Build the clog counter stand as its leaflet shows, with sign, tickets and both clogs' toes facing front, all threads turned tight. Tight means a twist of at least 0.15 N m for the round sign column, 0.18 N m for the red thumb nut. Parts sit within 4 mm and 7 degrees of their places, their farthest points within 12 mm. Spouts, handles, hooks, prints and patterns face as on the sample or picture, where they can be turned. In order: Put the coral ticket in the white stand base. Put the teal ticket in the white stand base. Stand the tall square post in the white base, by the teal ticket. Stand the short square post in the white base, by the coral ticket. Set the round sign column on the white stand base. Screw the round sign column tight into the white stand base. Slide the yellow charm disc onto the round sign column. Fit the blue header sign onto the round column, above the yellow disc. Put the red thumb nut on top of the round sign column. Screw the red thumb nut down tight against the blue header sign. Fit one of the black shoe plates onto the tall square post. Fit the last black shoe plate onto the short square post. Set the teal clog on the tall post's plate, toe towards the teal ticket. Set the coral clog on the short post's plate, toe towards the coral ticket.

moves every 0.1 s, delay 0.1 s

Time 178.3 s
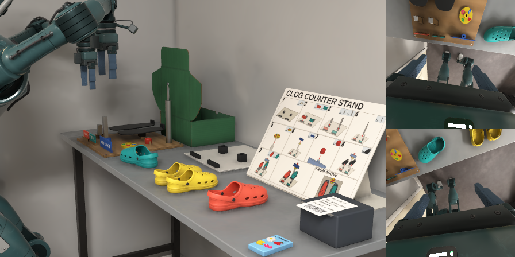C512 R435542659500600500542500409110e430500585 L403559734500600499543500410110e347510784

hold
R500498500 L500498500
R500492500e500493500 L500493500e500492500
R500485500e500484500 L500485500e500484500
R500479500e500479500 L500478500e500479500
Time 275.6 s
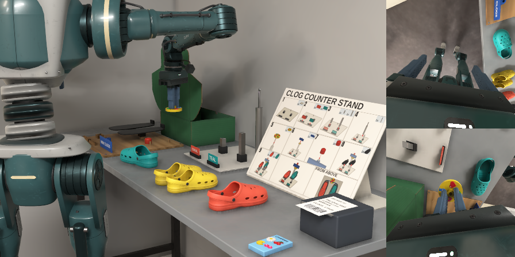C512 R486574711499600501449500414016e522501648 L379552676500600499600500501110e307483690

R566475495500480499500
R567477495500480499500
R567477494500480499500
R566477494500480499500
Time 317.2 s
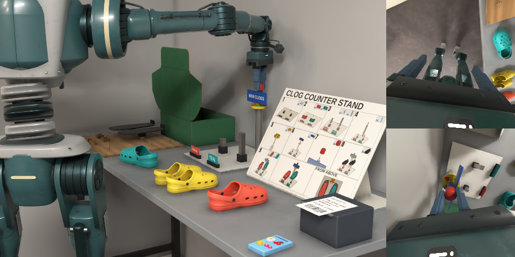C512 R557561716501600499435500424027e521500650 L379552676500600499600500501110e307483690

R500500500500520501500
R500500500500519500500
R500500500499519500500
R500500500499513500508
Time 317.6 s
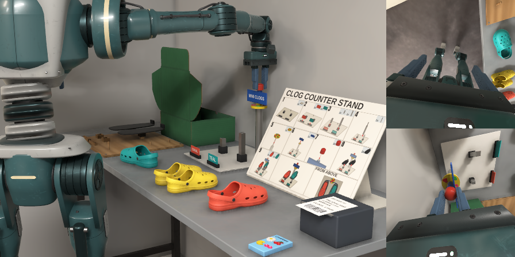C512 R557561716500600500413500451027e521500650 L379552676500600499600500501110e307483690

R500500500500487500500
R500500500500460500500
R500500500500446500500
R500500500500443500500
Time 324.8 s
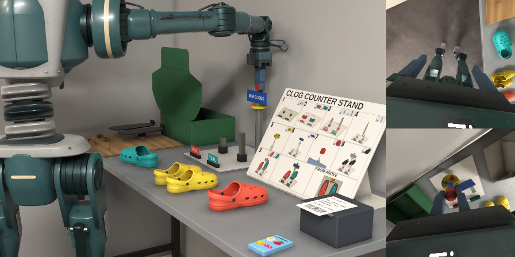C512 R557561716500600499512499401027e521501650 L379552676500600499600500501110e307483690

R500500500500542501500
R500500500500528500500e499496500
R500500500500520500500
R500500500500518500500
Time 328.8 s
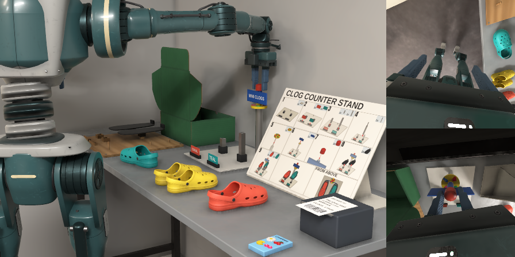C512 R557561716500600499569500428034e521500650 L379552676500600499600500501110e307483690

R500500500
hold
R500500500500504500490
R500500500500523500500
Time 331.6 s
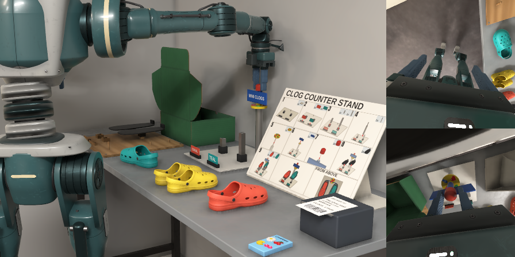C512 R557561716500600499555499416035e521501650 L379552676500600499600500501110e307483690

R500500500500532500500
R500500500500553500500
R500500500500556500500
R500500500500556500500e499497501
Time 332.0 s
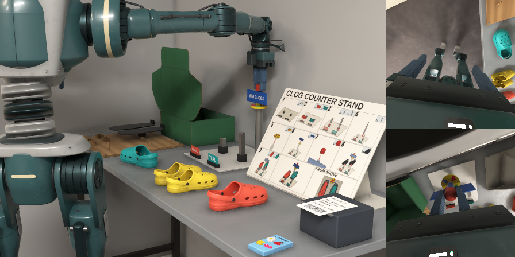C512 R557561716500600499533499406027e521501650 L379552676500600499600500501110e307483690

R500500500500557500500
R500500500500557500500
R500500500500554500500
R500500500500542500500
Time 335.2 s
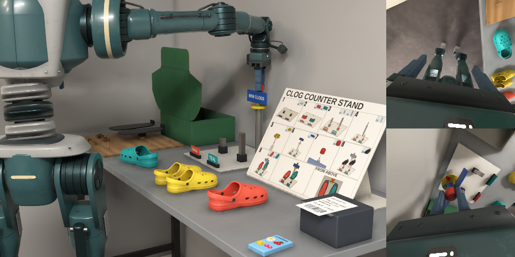C512 R557561715500600499452499412027e521500650 L379552676500600499600500501110e307483690

R500500500500549500508
R500500501500510500500
R500500501500471500500
R500500500500463500500
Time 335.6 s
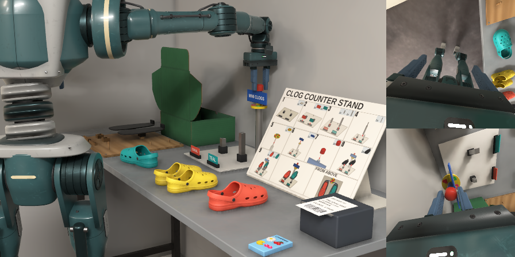C512 R557561716500600499413500451035e521501650 L379552676500600499600500501110e307483690

R500501499500473500500
R500501499500480500500
R500500500500481500500
R500499500500481500500
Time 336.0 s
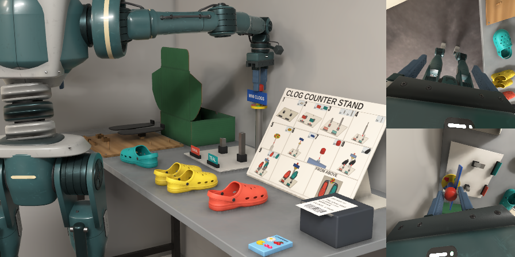C512 R557562715500600500442500419035e521501650 L379552676500600499600500501110e307483690

R500500500500479500500e499496502
R500500500500466500500
R500500501500452500500
R500500500500445500500
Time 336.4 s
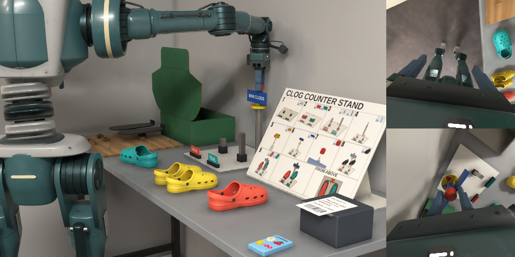C512 R557561716500600499476499403035e521500650 L379552676500600499600500501110e307482690

R500500500500444500500
R500500500500444500500
R500500500500447500500
R500500500500466500500
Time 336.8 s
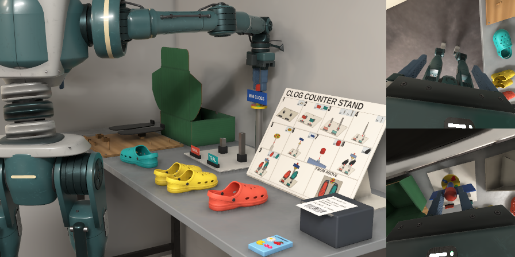C512 R557561716500600499554499416035e521501651 L379552676500600499600500501110e307482690

hold
hold
hold
R500500500500523500489
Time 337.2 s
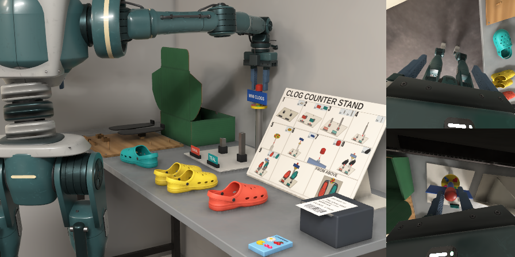C512 R557561716500600499577500436035e521501651 L379552676500600499600500501110e307482690

R500500500500546500500
R500500500500556500500
R500500500500557500500e500497500 Le500501500
R500500500500557500500
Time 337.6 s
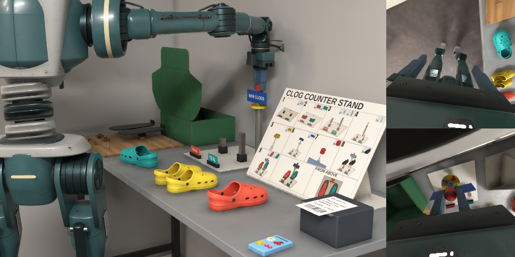C512 R557561716500600499533499406027e521501650 L379552676500600499600500501110e307482690

R500500500500554500497
R500500500500541500497
R500500500500527500497
R500500500500520500497
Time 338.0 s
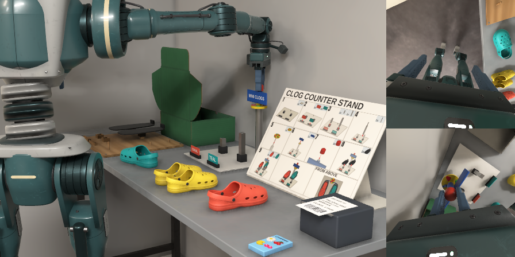C512 R557561715500600499460500408027e521500650 L379552676500600499600500501110e307483690

R500500500500519500497
R500500501500519500497
R500500501500521500497
R500500500500534500497
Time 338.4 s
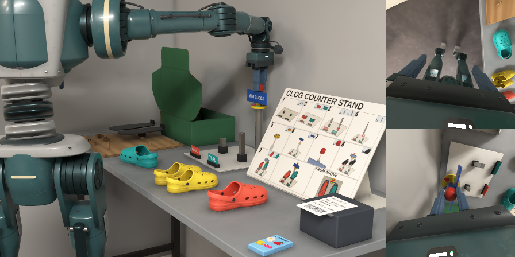C512 R557561715500600499435500424027e521501650 L379552676500600499600500501110e307483690

R500500500500543500508
R500500501500524500500
R500501500500498500500
R500501500500484500500
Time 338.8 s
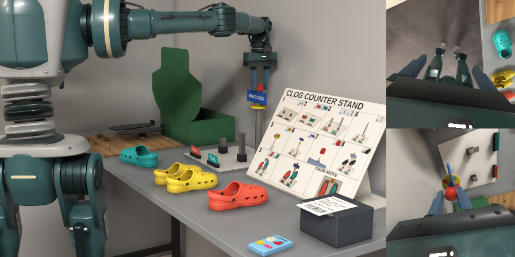C512 R557561716500600499408500460035e521501650 L379552676500600499600500501110e307483690

R500500500500481500500
R500500500500481500500
R500500500500478500500
R500500500500466500500e499497502
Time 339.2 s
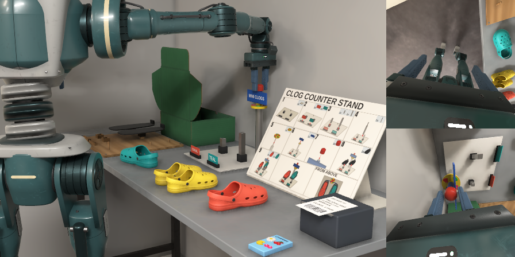C512 R557562716500600499421500438035e521501650 L379552676500600499600500501110e307483690

R500500500500452500500
R500499500500445500500
R500500499500443500500
R500500500500444500500
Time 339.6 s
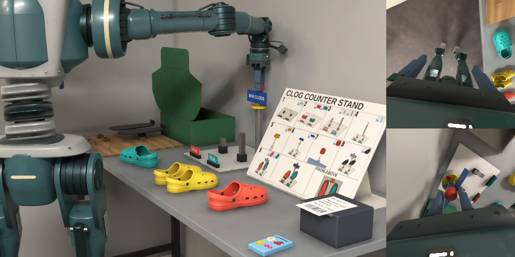C512 R557562716500600499474499403035e521500650 L379552676500600499600500501110e307483690

R500500500500443500500
R500500500500443500500
R500500500500451500489
R500500500500490500500
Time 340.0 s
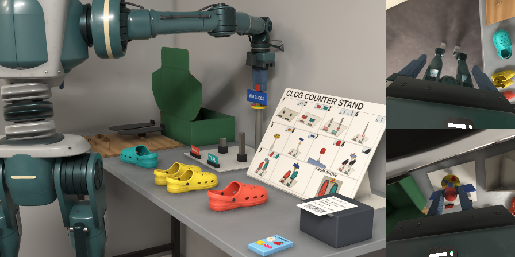C512 R557562716500600499555499416035e521501650 L379552676500600499600500501110e307483690

R500500500500532500500
R500501500500553500500e499497500
R500501500500554500500
R500501500499541500496
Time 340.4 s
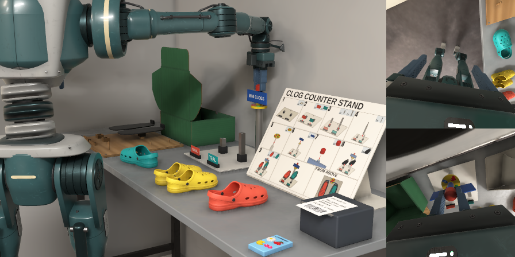C512 R557562716500600500533500406027e521501650 L379552676500600499600500501110e307483690

R500501500500527500500
R500501500500520500500
R500500500500519500500
R500500500500519500500
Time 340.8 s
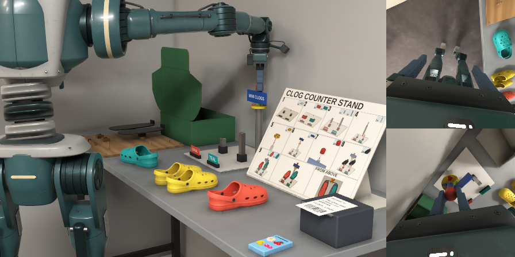C512 R557562716500600499486499401027e521501650 L379552676500600499600500501110e307483690

R500501500500521500500
R500501500500534500500
R500501500500548500500
R500501500500555501500
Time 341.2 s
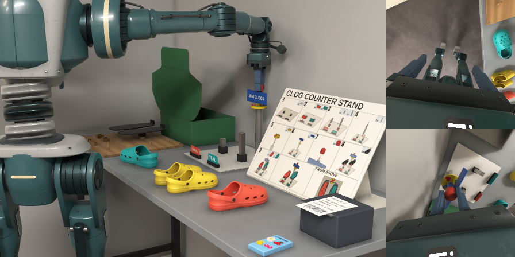C512 R557562715500600499450500413027e521501650 L379552676500600499600500501110e307483690

R500501500500551501510
R500501501500526500507
R500500500500486500500
R500499500
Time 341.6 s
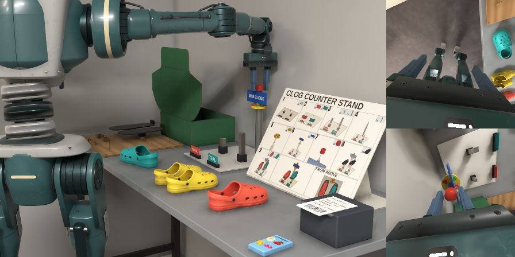C512 R557562716500600499408500460037e521501650 L379552676500600499600500501110e307483690

hold
hold
hold
R500500500500477500500
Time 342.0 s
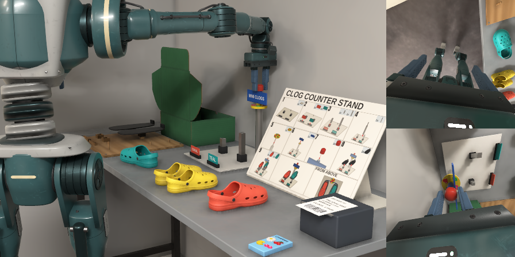C512 R557562715500600499417499444034e521501650 L379552676500600499600500501110e307483690

R500500500500454500500
R500500500500445500500
R500500500501447500500
R500500500501466500500
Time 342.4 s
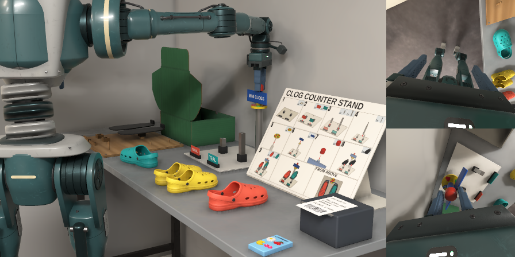C512 R557562716500600499466499406034e521501651 L379552676500600499600500501110e307483690

hold
hold
R500500500500500500485
hold
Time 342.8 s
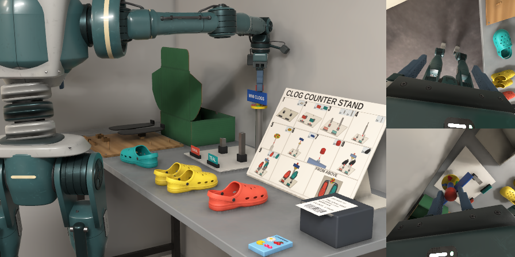C512 R557562716500600500486500401034e521502650 L379552676500600499600500501110e307483690

hold
hold
R500500500500502500500
R500500500500511500500
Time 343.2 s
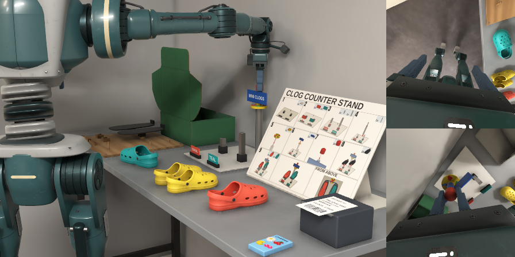C512 R557562715500600500486500401027e521502650 L379552676500600499600500501110e307483690

R500500500499521500500
R500500500499526500500
R500500500500525500500
R500500500500516500500
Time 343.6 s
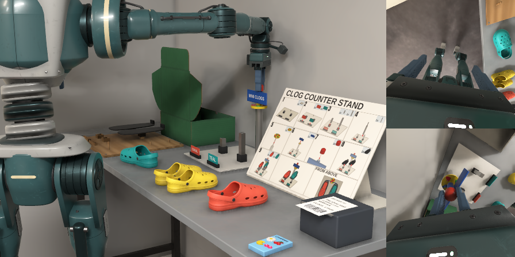C512 R557562715500600499458499409027e521502650 L379552676500600499600500501110e307483690

hold
R500500500500502500500
R500500500500501500504
R500500500500501500516
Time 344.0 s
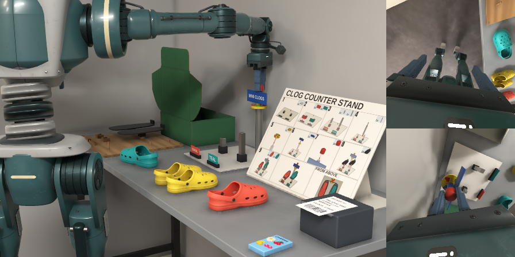C512 R557562715500600499450499413026e521502650 L379552676500600499600500501110e307483690

hold
hold
hold
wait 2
R498485501500499500500
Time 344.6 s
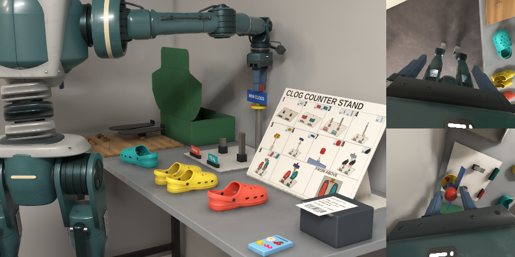C512 R557562715500600499449499414042e521502650 L379552676500600499600500501110e307483690

R494470502500498500500
R477461509501493500500e501486497
R459461516501488500540
R449462521500485500540
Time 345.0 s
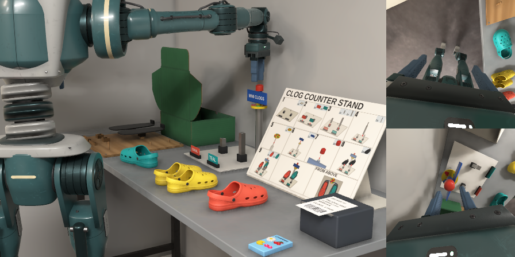C512 R553551717500600500454500411042e522498649 L379552676500600499600500501110e307483690

R446463522500483500540
R444464523500483500534
R444465523500483500500
R443466523500483500500
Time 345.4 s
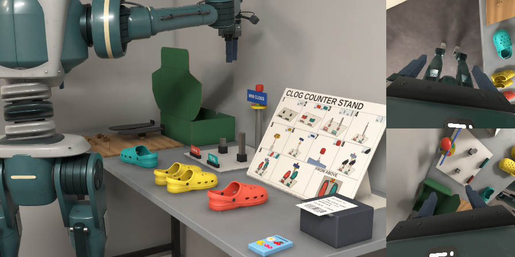C512 R530535726500600501476501403074e520494653 L379552676500600499600500501110e307483690

R443469523500483500500e483481527
R440477524499482500500
R438486525499481500500
R437497526500480501500
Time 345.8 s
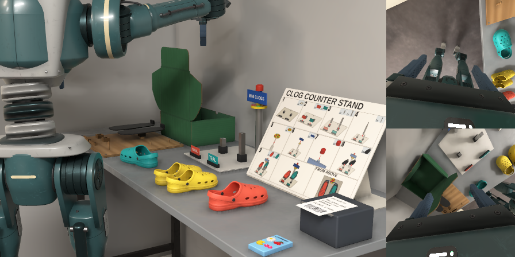C512 R505522736501600500502500400090e512486664 L379552676500600500600500501110e307483690

R439508526500481501500
R448528522500484500500
R459547517501488500500
R471560512501492501500
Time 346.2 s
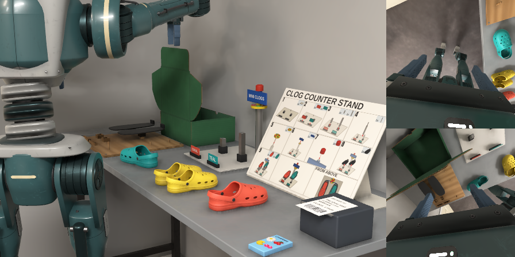C512 R479526746501600500529500404090e501486676 L379552676500600499600500501110e307483690

R479565510500494501500
R482567509500494500500e491524511
R482567508500494500500
R483567507500495500500
